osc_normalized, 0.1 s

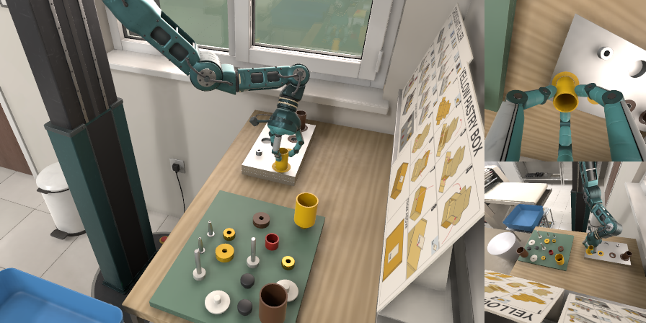R 482 195 99, 0 0 -100, 4 100 0, 34, tips 0 -25 152, 23 13 152, -23 13 152. Base. Camera 793 -720 810, -35 71 -61, 90 44 -1

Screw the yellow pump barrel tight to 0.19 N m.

[0.000, 0.000, 0.000, 0.000, 0.000, 0.000, 0.52, 0.000, 0.000, 0.000, 0.000, 0.000, 0.000, 0.000, 0.006, 0.000, 0.000, 0.000, 0.000]
